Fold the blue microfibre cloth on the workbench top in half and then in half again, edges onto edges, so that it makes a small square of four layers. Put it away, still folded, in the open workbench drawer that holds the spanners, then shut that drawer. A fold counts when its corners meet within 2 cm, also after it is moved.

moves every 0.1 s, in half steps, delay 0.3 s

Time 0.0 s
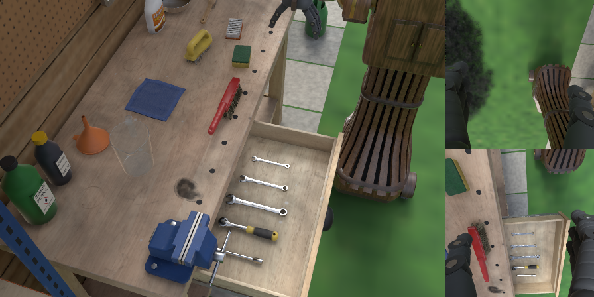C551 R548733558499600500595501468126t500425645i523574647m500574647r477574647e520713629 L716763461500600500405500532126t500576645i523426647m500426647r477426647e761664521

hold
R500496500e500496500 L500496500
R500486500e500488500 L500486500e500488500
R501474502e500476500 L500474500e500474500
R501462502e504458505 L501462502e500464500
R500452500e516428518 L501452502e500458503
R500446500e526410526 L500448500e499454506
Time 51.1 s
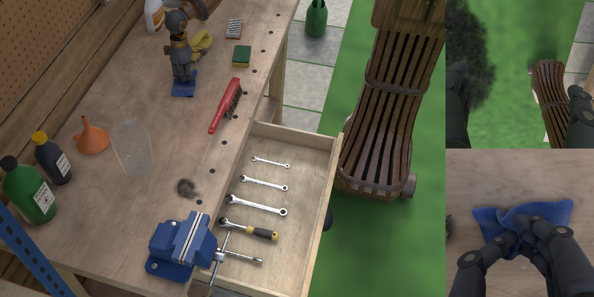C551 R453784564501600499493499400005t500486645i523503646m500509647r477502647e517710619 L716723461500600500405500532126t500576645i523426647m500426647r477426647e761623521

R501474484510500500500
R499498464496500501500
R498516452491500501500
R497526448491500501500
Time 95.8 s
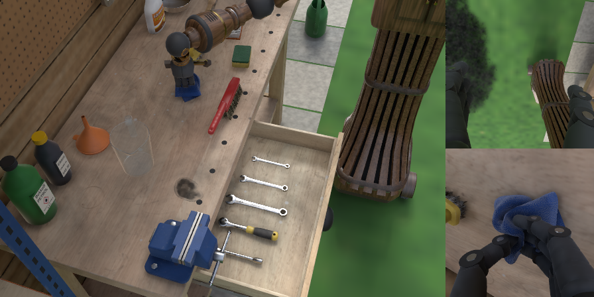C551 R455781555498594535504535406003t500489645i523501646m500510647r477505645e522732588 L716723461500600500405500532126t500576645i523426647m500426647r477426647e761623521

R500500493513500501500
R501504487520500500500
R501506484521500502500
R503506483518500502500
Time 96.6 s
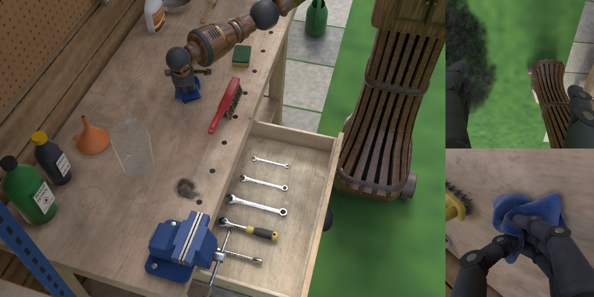C551 R455782551498586550503550414003t500489645i523501646m500510647r477505645e525732574 L716723460500600500405500532126t500576645i523426647m500426647r477426647e761623521

hold
hold
hold
hold
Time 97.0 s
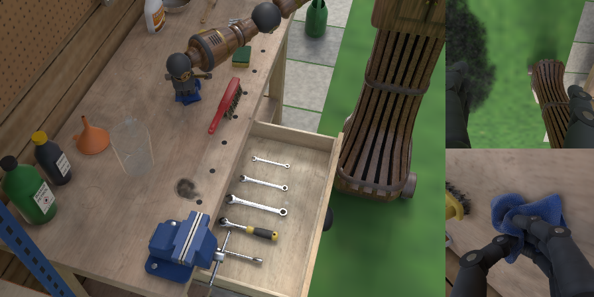C551 R455783549498585552503552415003t500489645i523501646m500510647r477505645e526731568 L716723461500600500405500532126t500576645i523426647m500426647r477426647e761623521

R498498501
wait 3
R500500493496500501500
R502500482490500500500
R501498474484500499500
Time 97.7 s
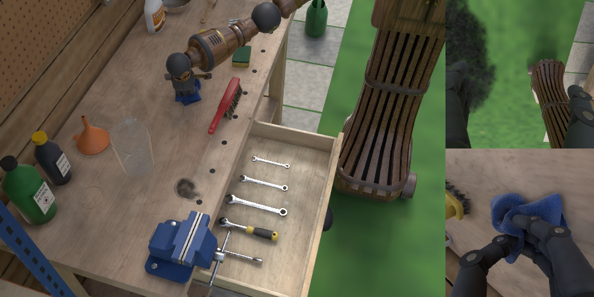C551 R455783549498585552503552415003t500489645i523501646m500510647r477505645e526731568 L716723461500600500405500532126t500576645i523426647m500426647r477426647e761623521

R503498470482500498500
R502500469482500498500
R502502469482500498500
R502500469480500500500
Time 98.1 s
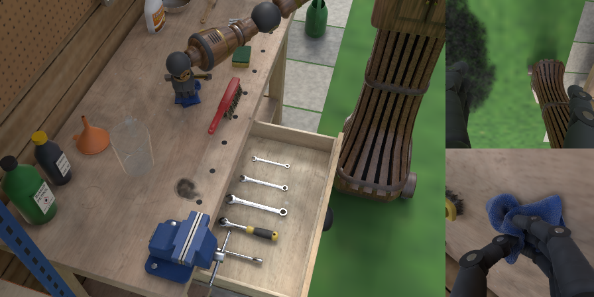C551 R455783546498589546504546411003t500489645i523501646m500510647r477505645e526731569 L716723461500600500405500532126t500576645i523426647m500426647r477426647e761623521

R501500470480500500500
R501500474484500499500
R502500482489500498500
R500500490
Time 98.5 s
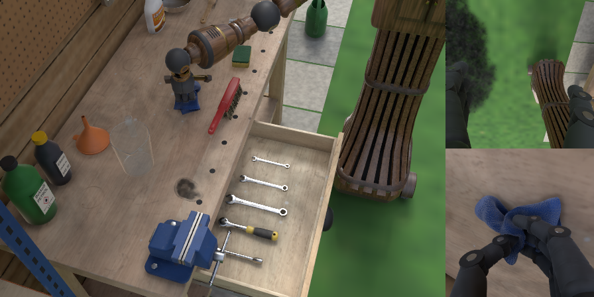C551 R455784539499594533504533406003t500489644i523501646m500510647r477505645e525731570 L716723461500600500405500532126t500576645i523426647m500426647r477426647e761623521

hold
R500500500498500501500
hold
hold
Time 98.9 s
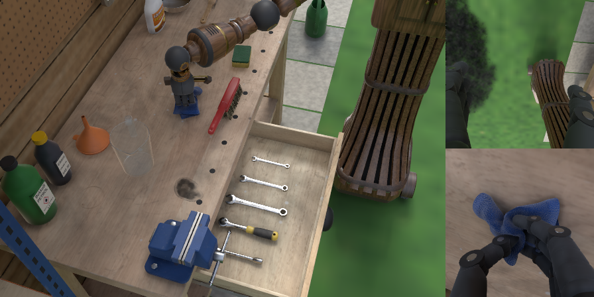C551 R455784534499597525504525403003t500490644i523501646m500511647r477505645e525730570 L716723461500600500405500532126t500576645i523426647m500426647r477426647e761623521

hold
R503494493502500499500
R501490484503500500500
R501488477
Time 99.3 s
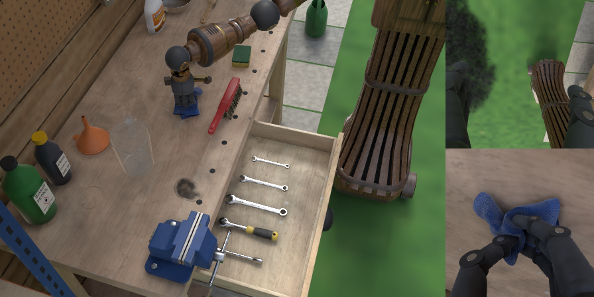C551 R455784534499597524504525403003t500490644i523501646m500511647r477505645e525731571 L716723461500600500405500532126t500576645i523426647m500426647r477426647e761623521

R501490474497500500500
R502494472494500499500
R502498472492500499500
R503502473490500500500
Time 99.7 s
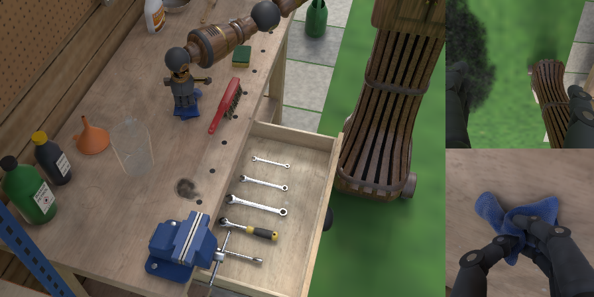C551 R455783531499597526504526403003t500490644i523501646m500511647r477505645e526729567 L716723461500600500405500532126t500576645i523426647m500426647r477426647e761623521

R502504476488500501500
R502504486
hold
hold
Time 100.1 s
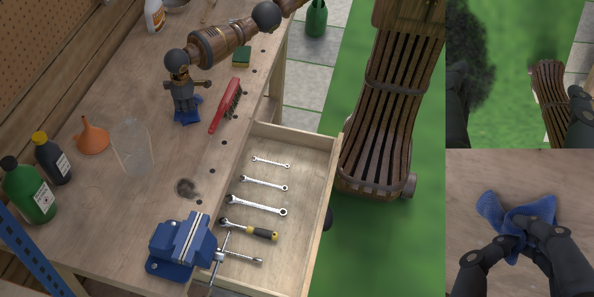C551 R456782525499598520504520402003t500490644i523501646m500511647r477505645e526727563 L716723461500600500405500532126t500576645i523426647m500426647r477426647e761623521

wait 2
R499502498497500500500
R500508497494500499500
R500510497492500499500
R500512497487500499500
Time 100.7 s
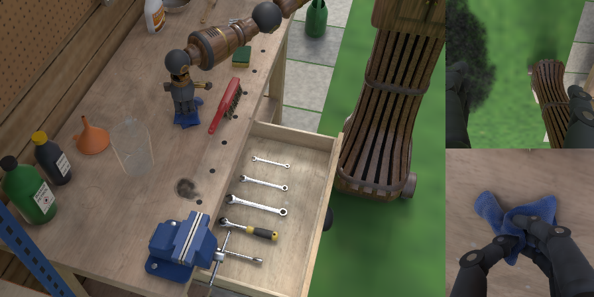C551 R456783523499599517504517402003t500490644i523501646m500511647r477505645e526727563 L716723461500600500405500532126t500576645i523426647m500426647r477426647e761623521

R499514496486500501500
R499512496484500499500
R500510497486500498500
R500508497489500498500
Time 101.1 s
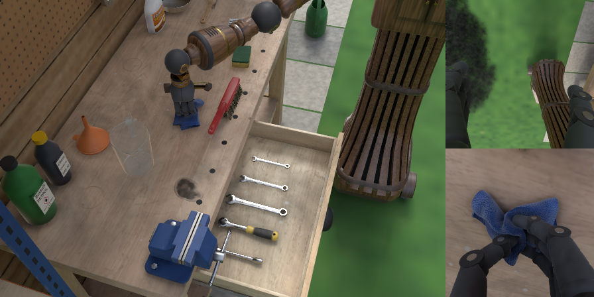C551 R456785522500599511504511401003t500490644i523501646m500511647r477505645e526729566 L716723461500600500405500532126t500576645i523426647m500426647r477426647e761623521

hold
hold
R500498500498500501500
hold
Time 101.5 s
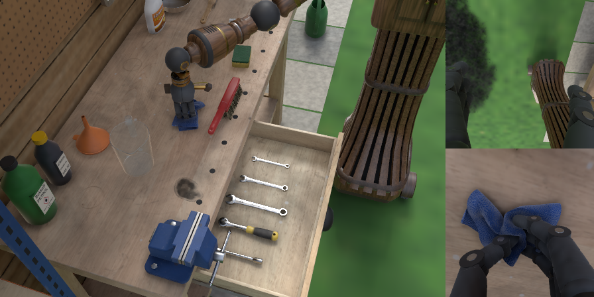C551 R456788521500600501504501400003t500490644i523501646m500511648r477505645e525731571 L716723461500600500405500532126t500576645i523426647m500426647r477426647e761623521

R501500502
hold
hold
Rt500498500i500506501m500501499r500506501
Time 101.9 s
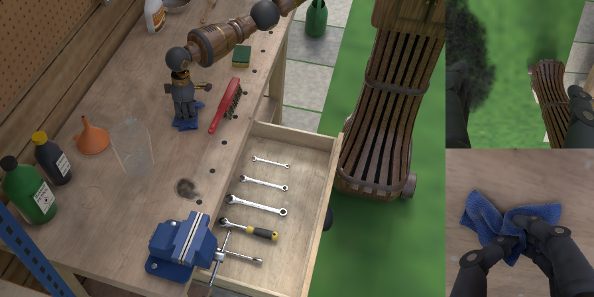C551 R456788521500600500504500400003t500490644i523501646m500511648r477505645e525731572 L716723461500600500405500532126t500576645i523426647m500426647r477426647e761623521

Rt500486501i500518502m500512500r500518502
Rt500478501i500523501m500517499r500519501
Rt500478500i500526500m500519499r500521500
Rt500485500
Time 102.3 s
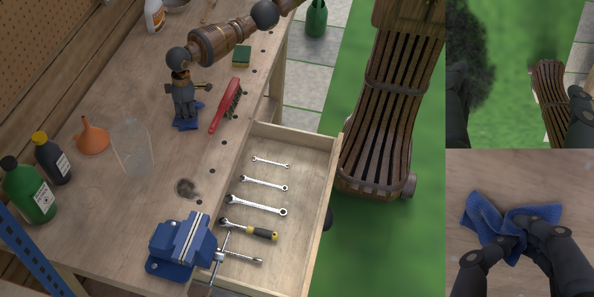C551 R456788521500600500504500400005t500489644i523503646m500512647r477508646e525731572 L716723461500600500405500532126t500576645i523426647m500426647r477426647e761623521

Rm500507500
Rt500497500r500504500
hold
hold
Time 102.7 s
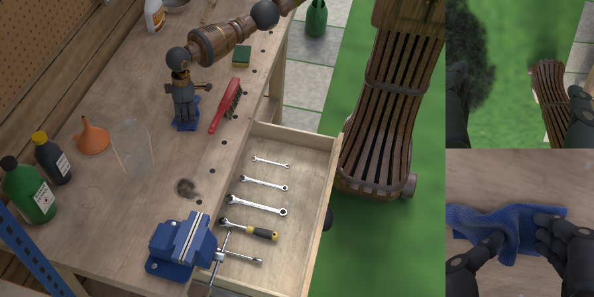C551 R456788521500600500504500400042t500470645i523527647m500529647r477528647e525731572 L716723461500600500405500532126t500576645i523426647m500426647r477426647e761623521

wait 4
R500498500
hold
R500498500
R500498500
R500496500
hold
R500494500
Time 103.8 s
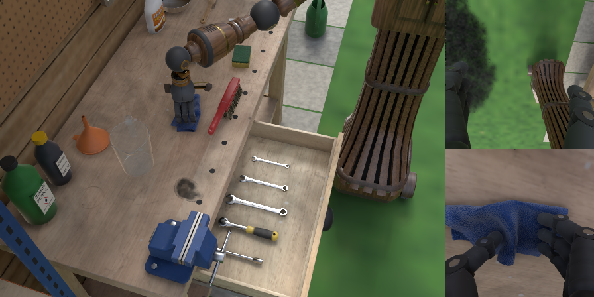C551 R456788521500600500504500400047t500467645i523531646m500532647r477531647e525731572 L716723461500600500405500532126t500576645i523426647m500426647r477426647e761623521

R500492500
R500488500
R501482502
R500472503
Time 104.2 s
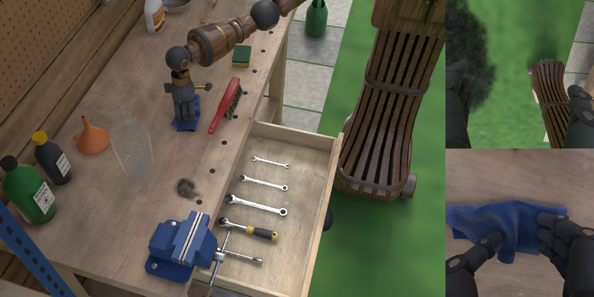C551 R456787521500600500504500400047t500467645i523531646m500532647r477531647e525731572 L716723461500600500405500532126t500576645i523426647m500426647r477426647e761623521

R495464506
R487458512
R478456518
R475460523
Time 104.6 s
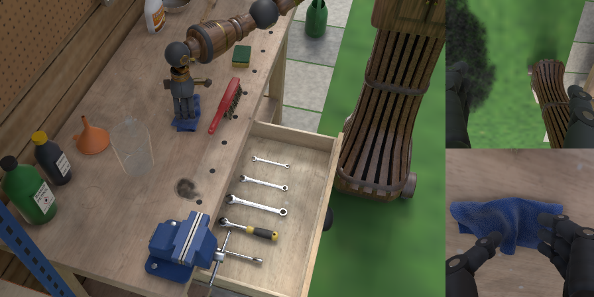C551 R456782521500600500504500400047t500467645i523532646m500532647r477531647e524731573 L716723461500600500405500532126t500576645i523426647m500426647r477426647e761623521

R476468522
R481474518
R491486509
hold
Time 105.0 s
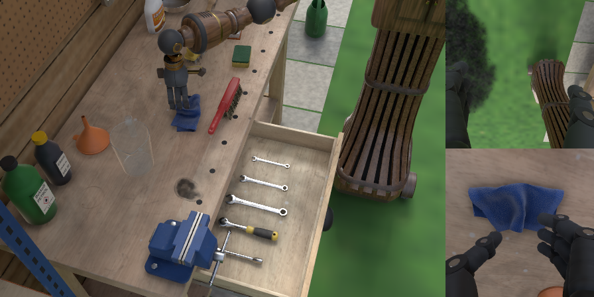C551 R451773525500600500504500400047t500467645i523532646m500532647r477531647e522726573 L716723461500600500405500532126t500576645i523426647m500426647r477426647e761623521

R500500500
hold
Rt500504500i500496500m500495500r500496500
R500502503500492500500t500505500i500495500r500495500
R498504504500484500500m500495500r500495500
R499504506500478500500t500502500i500499500m500499500r500499500
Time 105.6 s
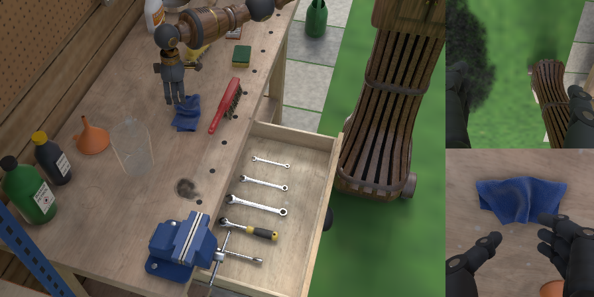C551 R449771527500600500504500400047t500467645i523532646m500532647r477531647e521723573 L716723461500600500405500532126t500576645i523426647m500426647r477426647e761623521

R499504506500474500500t500508498i500496499m500495499r500496499
R499506508500474500500t500503500i500498500m500498500r500498500
R499506508500474500500t500509498i500496499m500495499r500495499
R497506507500472500500t500499501i500499501m500500501r500499501
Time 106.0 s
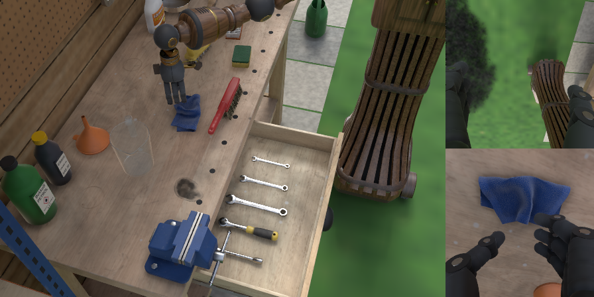C551 R449772527500600500515500401038t500471645i523527646m500527647r477527647e521723574 L716723461500600500405500532126t500576645i523426647m500426647r477426647e761623521

R497506507500472500500m500501500
R497506507500472500500
R497506507500472500500
R499506508500474500500
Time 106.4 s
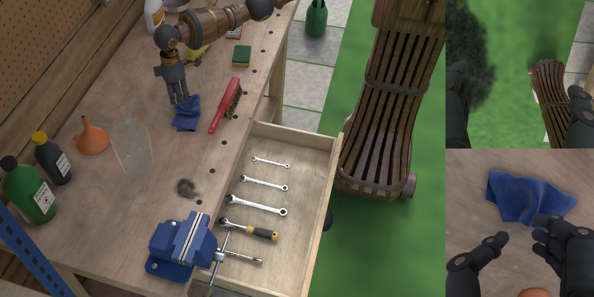C551 R449773529500600500535500406029t500477644i523524646m500523646r477524646e521724575 L716723461500600500405500532126t500576645i523426647m500426647r477426647e761623521

R499506508498474501500
R497506507498472501500
R497506507500472500500
R499506506500474500500
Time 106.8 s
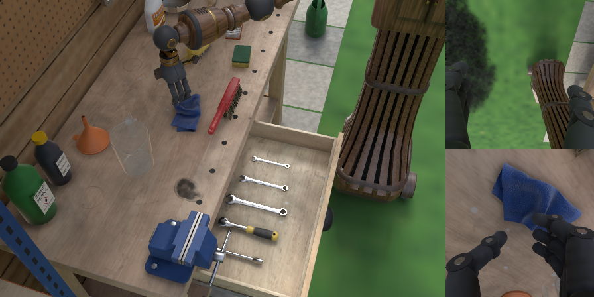C551 R448775530500600500553500415034t500474645i523525647m500525646r477524647e521724575 L716723461500600500405500532126t500576645i523426647m500426647r477426647e761623521

R499506506500474500500
R499506508500472500500
R499506508500472500500
R497506507501474502500
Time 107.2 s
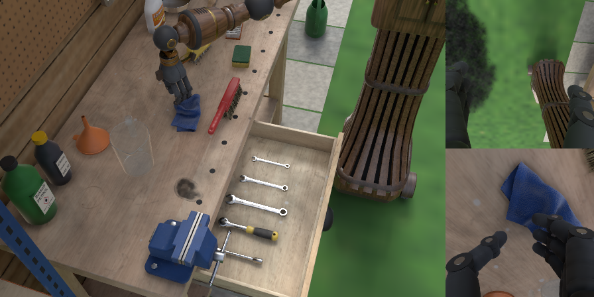C551 R448776532500600500568500427034t500474645i523525647m500525646r477524647e520725577 L716723461500600500405500532126t500576645i523426647m500426647r477426647e761623521

R497506507500474500500
R497506507500472500500
R497506507498472501500
R499506508500472500500
